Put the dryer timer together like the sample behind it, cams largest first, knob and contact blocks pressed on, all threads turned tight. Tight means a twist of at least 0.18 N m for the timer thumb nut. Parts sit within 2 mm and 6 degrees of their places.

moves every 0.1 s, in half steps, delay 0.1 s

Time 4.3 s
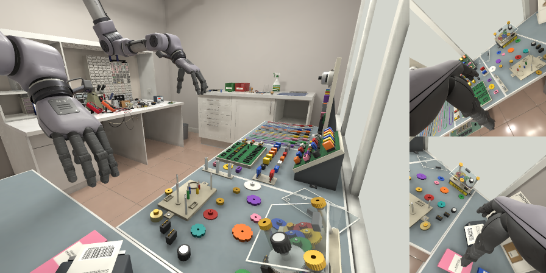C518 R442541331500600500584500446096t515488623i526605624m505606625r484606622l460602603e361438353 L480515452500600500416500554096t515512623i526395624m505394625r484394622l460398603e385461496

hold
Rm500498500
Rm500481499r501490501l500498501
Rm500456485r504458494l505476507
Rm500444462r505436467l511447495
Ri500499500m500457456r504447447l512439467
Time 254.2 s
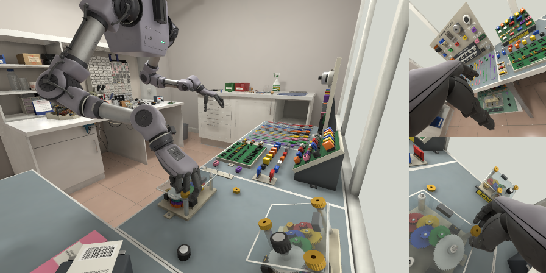C518 R484576358499600499594500466030t515524624i522569626m505569625r489540565l473538559e386505389 L511550550523597495405524521096t515512623i526395624m505394625r484394622l460398603e399499581

R498500498502412500500
R496500497502414500500
R498500498504414501500
R500500498504410501500
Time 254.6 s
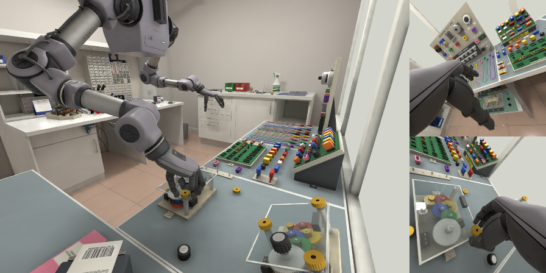C518 R483576358500600498597500523030t515524624i522569626m505569625r489541566l473538559e388496376 L511550550523597495405524521096t515512623i526395624m505394625r484394622l460398603e399499581

R500498500504406501500
R500498500502400502500
R500498500502394502500
R500498500504394501500i500498500m500499500
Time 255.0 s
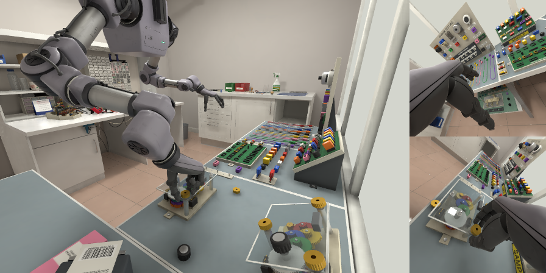C518 R483576357501600498549501587030t515524624i522569626m505569625r489541566l473538559e408499371 L511550550524597495405524521096t515512623i526395624m505394625r484394622l460398603e399499581

R500498500502396504500t500504500i500495500m500496500
R500498502501400504500i499494500m500495500
R500498502502412504500t500504500i499494500m500495500
R500498502502436504500t500504500i500500499m500495500
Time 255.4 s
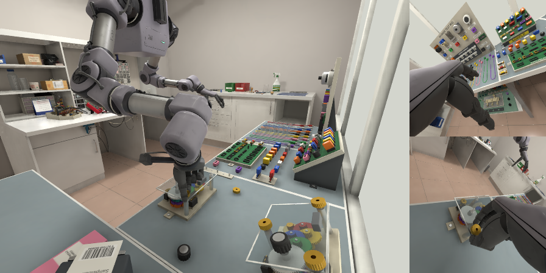C518 R483576357502600500479500598022t515528624i522565626m505565625r489541566l473538559e429506379 L511550550524597495405524521096t515512623i526395624m505394625r484394622l460398603e399499581

R498498500501482504500m500498500
R498498500499534504500t500502500i500495499
R496500501500574502500t501510497i499491499m500496498r500500498l500500499
R496500502500594500500t502516495i499488498m500492496r500500497l500500497
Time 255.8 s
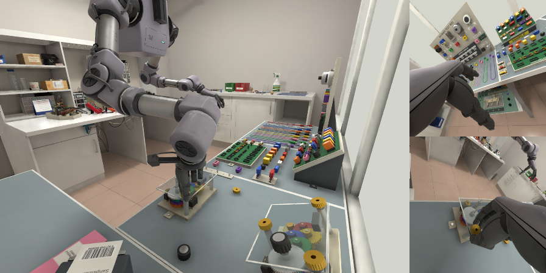C518 R483576358500600499494501600020t514529624i522564626m505564625r489541565l473538559e425505377 L511550550523597495405524521096t515512623i526395624m505394625r484394622l460398603e399499581

R498498500502604500500t503519494i499489497m500490496
R500500502502606500500t503519494i499488496m500490496r500500497
R500500502502606500500r500500497l500500498
R498500502500606498500l500500498
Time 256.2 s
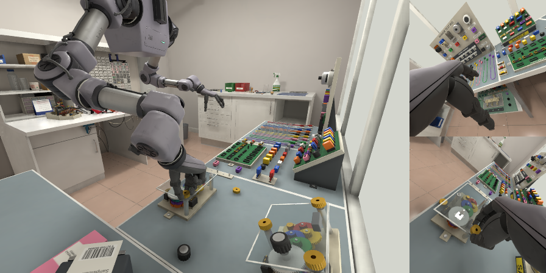C518 R483576358499600499566501575018t514530624i522563626m505562625r489541561l473538556e403497371 L511550550523597495405524521096t515512623i526395624m505394625r484394622l460398603e399499581

R498500502500600498500r500500497l500500498
R500500502502594498500l500501498
R500500502502588498500
R500498502500588498500r500501498l500501498
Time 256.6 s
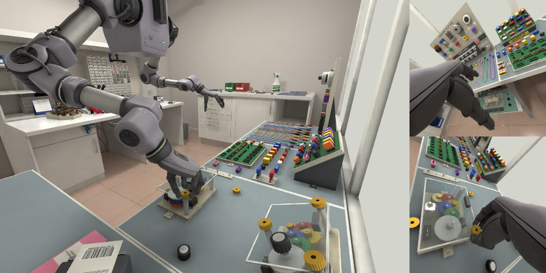C518 R483576358499600500597501523018t514530624i522563625m505562625r488541559l473538554e391494373 L511550550523597495405524521096t515512623i526395624m505394625r484394622l460398603e399499581

R502500502500592498500
R502500502500596498500
R502500502500600500500r500501499l500501498
R504500501498604500500
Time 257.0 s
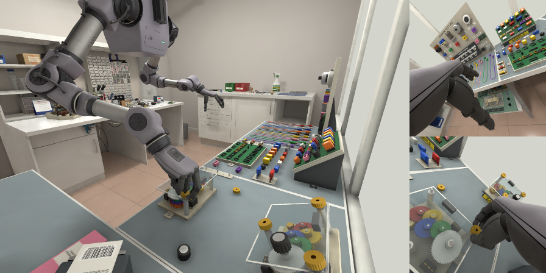C518 R484576358500600501586501449018t514530624i522563625m505562625r488542557l472539552e387507393 L511550550523597495405524521096t515512623i526395624m505394625r484394622l460398603e399499581

R504500501498608500500
R504500499498608500500
R504500499500608500500
R504498499500606500500
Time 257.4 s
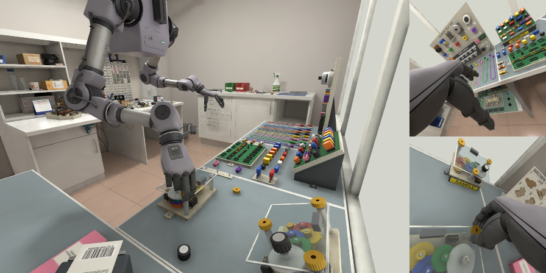C518 R484576358500600501524501403018t514530624i522563625m505562625r488542556l472540551e401519410 L511550550524597495405524521096t515512623i526395624m505394625r484394622l460398603e399499581

R502498500498604500500
R504500499498606502500t504520494r500501499
R504500498500608502500
R502498498500604502500
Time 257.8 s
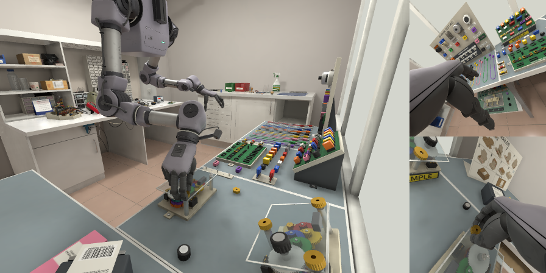C518 R484576357501600500449501414018t514530624i522562625m505562625r488543556l472540551e422522413 L511550550524597495405524521096t515512623i526395624m505394625r484394622l460398603e399499581

R502498498500592502500
R502498498500574502500
R502498500500546500500
R502498500500522500500
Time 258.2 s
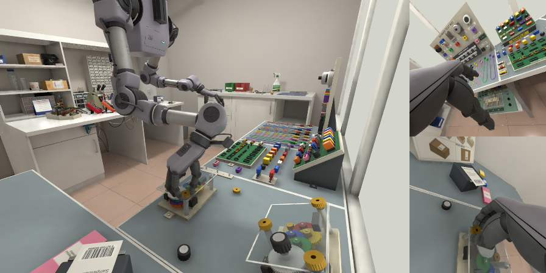C518 R484576357500600500412500452018t514530624i522563625m505562625r488543556l472540551e434520409 L511550550524597495405524521096t515512623i526395624m505394625r484394622l460398603e399499581

hold
hold
R504498499500472500500t503514496i499492498m500494498
R504498499500440500500t501504499i500498499m500498499
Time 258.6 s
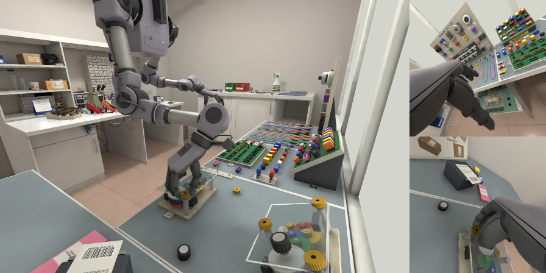C518 R484576357500600500412500452018t514530624i522563625m505563625r488543556l472540551e435520408 L511550550523597495405524521096t515512623i526395624m505394625r484394622l460398603e399499581

R504500499500416500500t500499500i500501500m500500499
R504500499500404500500m500501500
R502498500500398498500t500499500
R500500502500396498500t500499500i500501500m500501500
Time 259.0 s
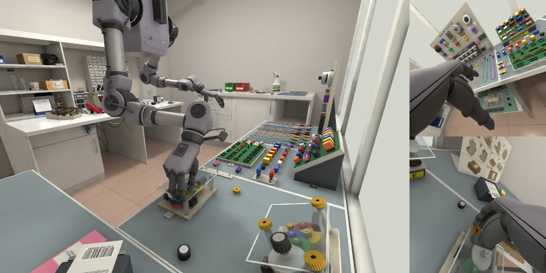C518 R484576357500600501467501406022t514528624i522564626m505565626r488543556l472540551e417522414 L511550550523597495405524521096t515512623i526395624m505394625r484394622l460398603e399499581

R500500502500394498500t500496500i500503500m500502500
R498500502500398500500t499495500i500504500m500504500
R498500502500398500500t500497500m500503499
R496502502502394498500i500502500r500498504l500499503
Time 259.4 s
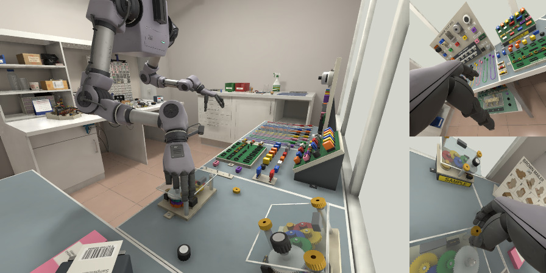C518 R484575358499600500544500410029t514524624i522568626m505568625r488543556l472540551e397517407 L511550550523597495405524521096t515512623i526395624m505394625r484394622l460398603e399499581

R496502501502396498500t501501500m500501500r500497506l501498505
R496500499502396498500r500498507l501497506
R498500500502400500500r500499506l500499505
R498500498502406500500r500500504l500500504
